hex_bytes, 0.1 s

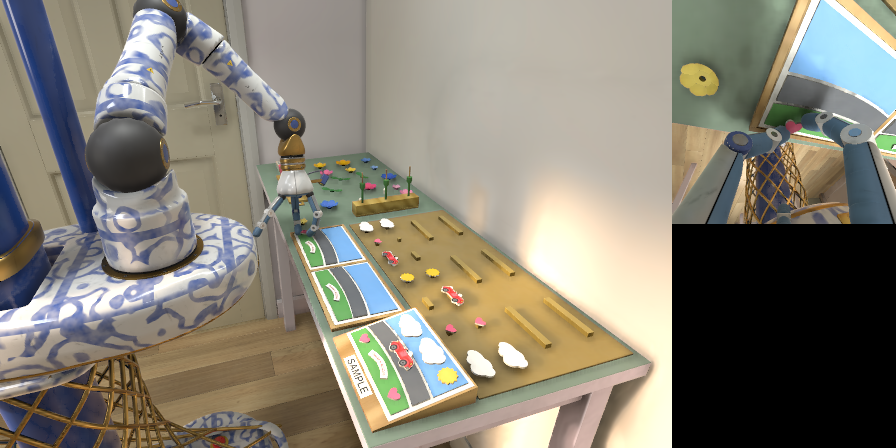R -105 450 885, 3 97 -25, 18 -25 -95, 79, tips 0 -1 143, 25 15 147, -97 56 127. Base. Camera 470, -1 44 90, 100 3 0

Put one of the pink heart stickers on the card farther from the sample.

7FD7FB80C800800800738800800800800800800800800800800800800
